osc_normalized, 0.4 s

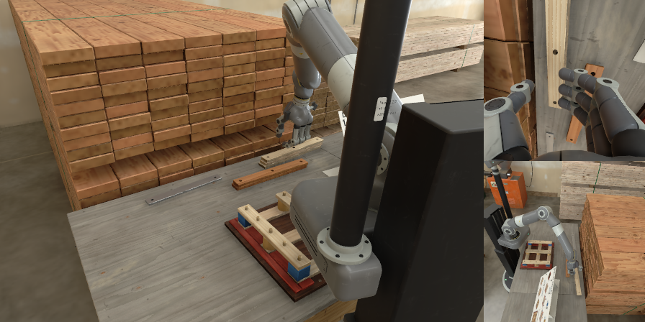R 720 -46 92, 18 8 -98, -90 -39 -20, 45, tips 0 -69 176, 30 -1 170, 0 -1 170, -30 -1 170. Base. Camera -466 428 701, 85 -20 -48, -23 -97 0

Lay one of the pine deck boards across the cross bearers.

[0.000, 0.000, -0.035, 0.000, 0.000, -0.007, 0.40, 0.000, 0.000, 0.000, 0.000, -0.007, -0.012, 0.000, -0.007, -0.012, 0.000, -0.007, -0.012, 0.000, 0.000, 0.000]
